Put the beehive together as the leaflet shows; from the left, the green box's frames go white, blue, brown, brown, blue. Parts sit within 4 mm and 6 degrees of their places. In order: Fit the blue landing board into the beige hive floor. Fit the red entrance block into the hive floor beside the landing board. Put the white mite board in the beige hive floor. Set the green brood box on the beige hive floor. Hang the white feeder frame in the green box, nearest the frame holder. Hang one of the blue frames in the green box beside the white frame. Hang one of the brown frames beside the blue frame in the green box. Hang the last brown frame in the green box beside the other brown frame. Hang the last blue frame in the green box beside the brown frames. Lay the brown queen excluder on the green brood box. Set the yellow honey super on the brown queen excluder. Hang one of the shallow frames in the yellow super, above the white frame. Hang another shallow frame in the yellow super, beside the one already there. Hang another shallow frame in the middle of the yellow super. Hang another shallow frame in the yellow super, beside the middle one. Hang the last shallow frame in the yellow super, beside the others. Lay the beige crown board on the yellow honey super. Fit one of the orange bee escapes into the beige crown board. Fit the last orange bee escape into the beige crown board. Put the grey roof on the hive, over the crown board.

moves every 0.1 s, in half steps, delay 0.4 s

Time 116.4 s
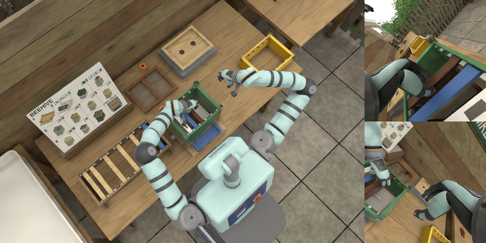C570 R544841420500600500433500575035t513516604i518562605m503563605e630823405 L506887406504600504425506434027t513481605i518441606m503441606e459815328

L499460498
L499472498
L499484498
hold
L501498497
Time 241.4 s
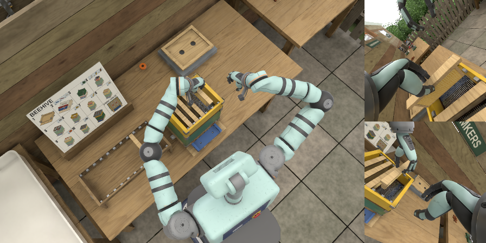C570 R552825409500600500442500582034t512516605i518562605m503563605e636805381 L513844413507600505426508433017t513477604i517447605m503447605e464819331

L501548496
L501532496
L501518497
L499510498
hold
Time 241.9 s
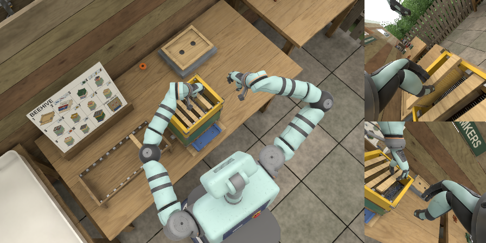C570 R552826409500600500442500582034t512516605i518562605m503563605e636805381 L514859412509600502426509434017t513477604i517447605m503447605e462828331

L497500499
L497500499
L497500499
hold
L499502498501500502500
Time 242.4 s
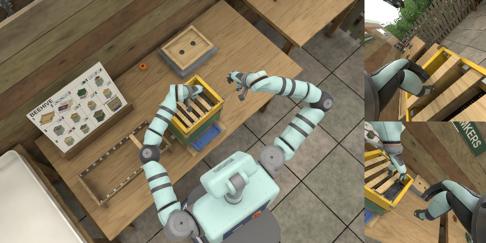C570 R552825409500600500442500582034t512516605i518562605m503563605e636805381 L514862412509600502426509434017t513477604i517447605m503447605e462830331

L501506497503500503500
L501510496503500503500
L501510496
L501512496
L501512496
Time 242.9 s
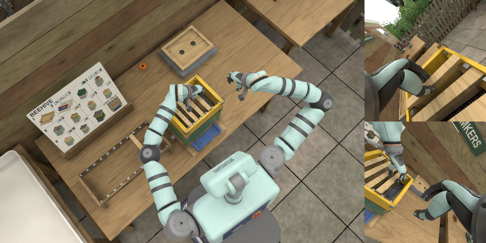C570 R552825409500600500442500582034t512516605i518562605m503563605e636805381 L513863413508600503425508434017t513477604i517447605m503447605e462830331

L501508496
L499506498
L499502498
hold
hold
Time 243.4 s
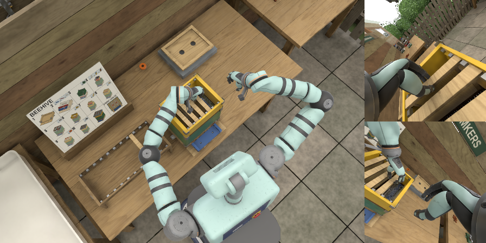C570 R552826409500600500442500582034t512516605i518562605m503563605e636805381 L514866412507600504425508434017t512477604i517447605m503447605e461831331

Lt500488497i500508498m500504499
Lt500496499i500503499m500501499
Lt500501500i500499500m500499500
Lt500501500i500499500m500499500
Lt500502500i500498500m500498500
Lt500502500i500498500m500497500
Lt500503500i500497500m500497500
Lt500502500i500497500m500497500
Lt501500500
Lt500499500
L499496496
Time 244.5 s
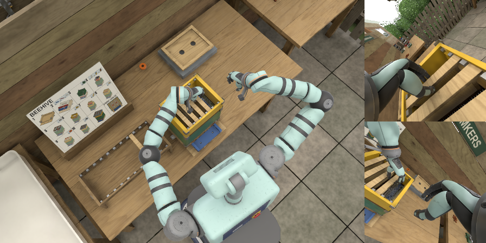C570 R552825409500600500442500582034t512516605i518562605m503563605e636805381 L514866412507600504425508434023t512480604i517444606m503444605e461832331

L499482496
L499464498
L501444497
L500428494
L488420483
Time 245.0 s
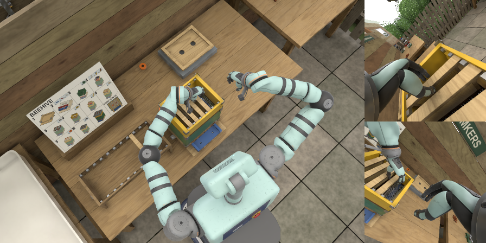C570 R552826409500600500442500582034t512516605i518562605m503563605e636805381 L513865412508600504425508434026t512480604i517442606m503441606e461831331

L472420469501500502500
L451442449
L436468431
L427482424498500501500
L427486424
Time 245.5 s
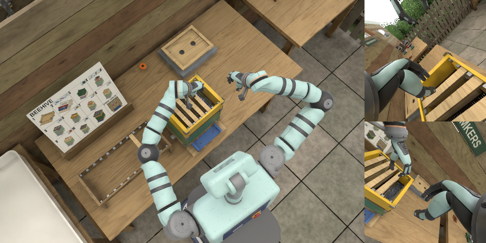C570 R552826409500600500442500582034t512516605i518562605m503563605e636805381 L511845409507600504426508434026t512480604i517442606m503441606e459819329

L429486423496500501500
L429486423
L429486423497502503500
L429488423e451500430
L427486424e453506425
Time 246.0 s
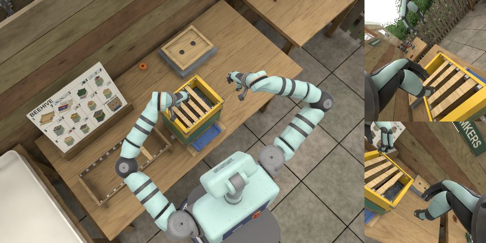C570 R552825409500600500442500582034t512516605i518562605m503563605e636805381 L492839390506600504426507433026t512480604i517442606m503441606e437817313

L427486424496500501500
L427486424
L430486425497500503500
L429486423
L429486423
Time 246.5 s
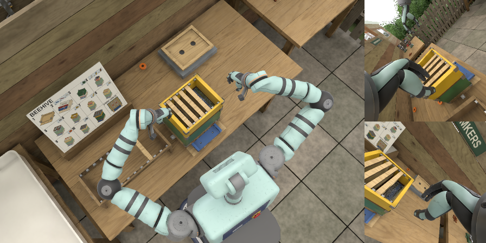C570 R552826409500600500442500582034t512516605i518562605m503563605e636805381 L472834369504600503425505434026t512480604i517442606m503441606e423817292

L430488425496500501500
L428486425497500503500
L428486425
L430486425
L431486429497500503500
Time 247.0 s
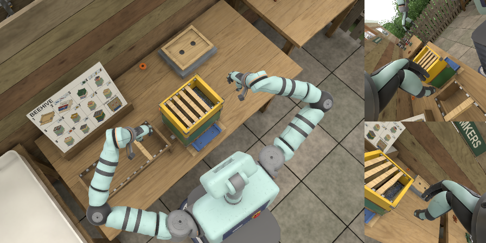C570 R552825409500600500442500582034t512516605i518562605m503563605e636805381 L452830348502600502426503433026t512480604i517442606m503441606e418815268

L437488435
L453492451
L470496468
L483498482
L495498491498500501500
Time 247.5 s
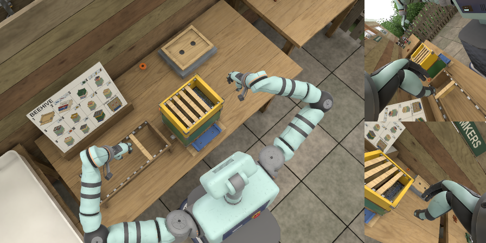C570 R552825409500600500442500582034t512516605i518562605m503563605e636805381 L435826330501600501425501433026t512480604i517442606m503441606e419813252

L499500496
hold
L501500497
hold
hold
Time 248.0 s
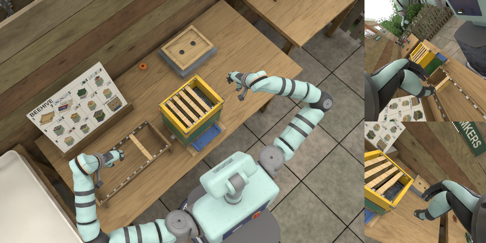C570 R552825409500600500442500582034t512516605i518562605m503563605e636805381 L429825324500600500425500433026t512480604i517442606m503441606e420811245

hold
L502502499
hold
hold
L502500499
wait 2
B501504502
B504514506
B508528512
B511541518
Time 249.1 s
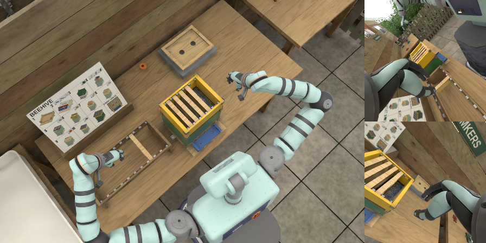C570 R552825409500600500442500582034t512516605i518562605m503563605e636805381 L429825324500600500425500433026t512480604i517442606m503441606e420811246

B513550522
B514553524
B514552523
B512546520
B510536516
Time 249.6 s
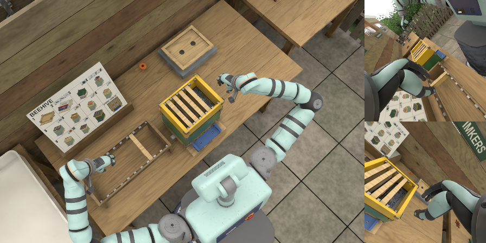C570 R533826404500600499439500579034t512516605i518562605m503563605e613805379 L413825314500600500428500430026t512480604i517442606m503441606e405811232

B506523511
hold
hold
hold
hold
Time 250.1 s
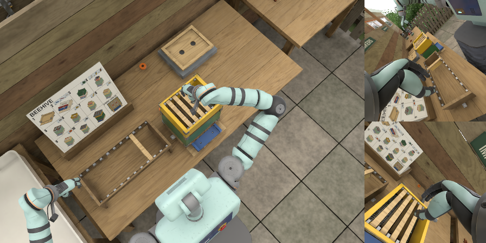C570 R498825393500600500433500574034t512516605i518562605m503563605e584805375 L386826293501600500434501425026t512480604i517442606m503441606e387811214

L494504496
hold
hold
hold
hold
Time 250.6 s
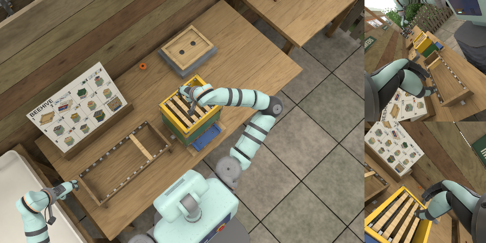C570 R498826393500600500433500574034t512516605i518562605m503563605e584805375 L386825293500600500434500425026t512480604i517442606m503441606e387811214

hold
R499500498
R494500500501500502500
R481498507503498509500
R464498512506496517500
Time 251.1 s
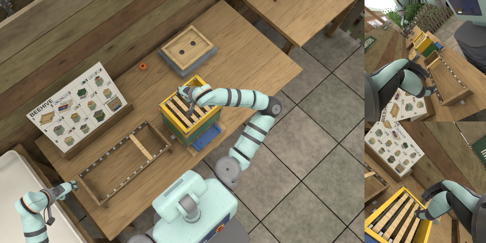C570 R498825393500600500433500574034t512516605i518562605m503563605e584805375 L386825293500600500434500425026t512480604i517442606m503441606e387811214

R443496518510494522500e481500513
R422490520514490529500e472500518
R407484519519484536500e469500519
R396480512524478540500e465502521
R389478502530470543500e459504523
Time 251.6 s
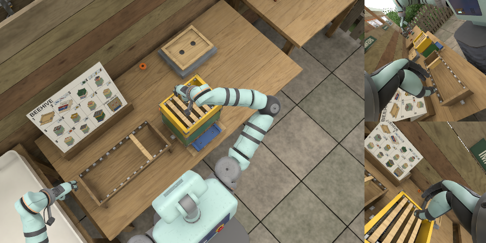C570 R493825394493600502432494573034t512516605i518562605m503563605e582806376 L386825293500600500434500425026t512480604i517442606m503441606e387811214

R387484490535460541500e455504522
R394502475541452532500e454502520
R404526455542446524500e447500518
R399564429532438514500e428494518
R393614404518430498500e395492519
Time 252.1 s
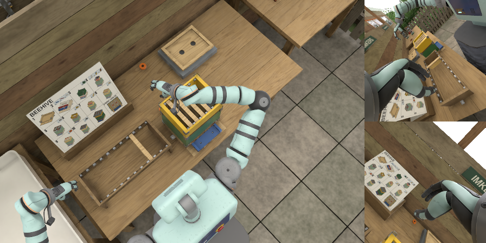C570 R461820399456588517427454551034t512516605i518562605m503563605e569806383 L386825293500600500434500425026t512480604i517442606m503441606e387811214

R408652388508426480500e377490513
R449668389507428466500e378492502
R493668401510434456500e388486488
R530656426512442449500e402480479
R546628457513452451500e418482476
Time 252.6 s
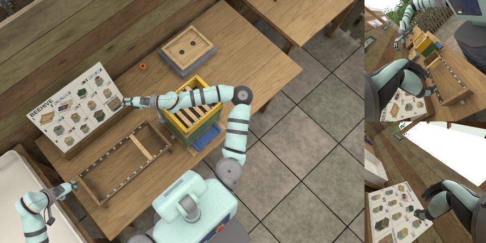C570 R435834384437577511422437498034t512516605i518562605m503563605e552805387 L386825293500600500434500425026t512480604i517442606m503441606e387811214

R552602478512462456500e432484475
R548572492510474463500e450488479
R534540499509484476500e467490484
R517518500504494488500e485496493
Re493502498
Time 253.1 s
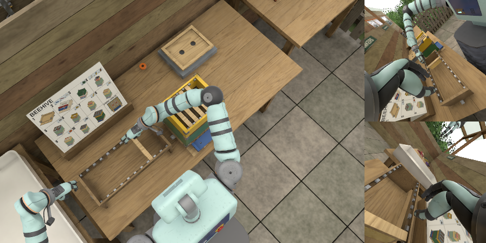C570 R436880360478597491422477442034t512516605i518562605m503563605e521801383 L386825293500600500434500425026t512480604i517442606m503441606e387811214

hold
hold
hold
hold
R501516497501498502500t500503500i500498500m500497500
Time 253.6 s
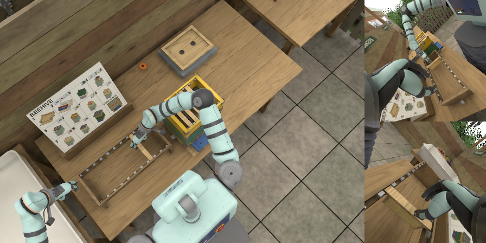C570 R442888360494600494425492434034t512516605i518562605m503563605e516800381 L386825293500600500434500425026t512480604i517442606m503441606e387811214

R499534498t501505499m500498499
R500542500t500502500i500499500m500498500
R500544500t500504500i500498500m500498500
R500536500t501508498i500495499m500497499
R502524499t500499500i500500501m501500500
R504512499m500501500
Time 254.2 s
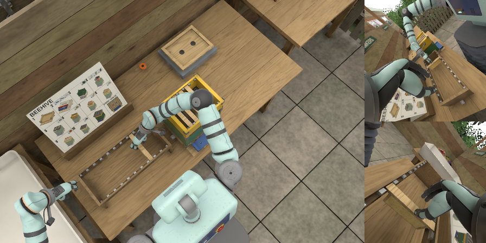C570 R442894360494600494426492433029t513519604i518561605m503561605e515805382 L386825293500600500434500425026t512480604i517442606m503441606e387811214

R502506499i500502501
hold
hold
hold
Rt500505500i500493499m500495500
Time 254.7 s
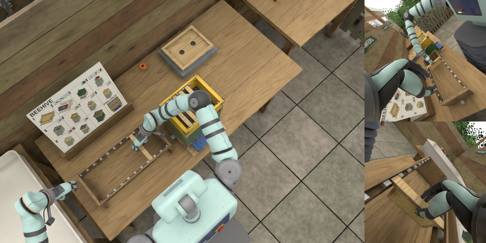C570 R442900360494600494426492433029t513519604i518560606m503560605e514810383 L386825293500600500434500425026t512480604i517442606m503441606e387811214

hold
Ri500494500
Rt500504500i500495500m500495500
Rt500499500i500501500m500495500
Rt500501500i500498499m501500500
R502500499t501507498i499494498m500499499
Rt501514496i499490497m500497498
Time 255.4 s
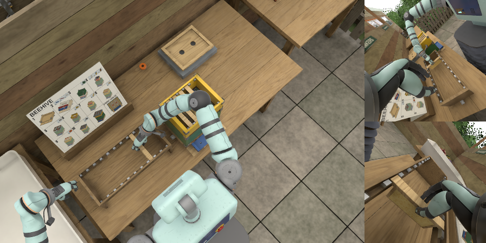C570 R442900360494600494426492433020t513522605i518554606m503554605e514810383 L386825293500600500434500425026t512480604i517442606m503441606e387811214

Rt502517495i499488497m500495498
hold
R502490499m500495498
R502472499
R502450499
R503430497
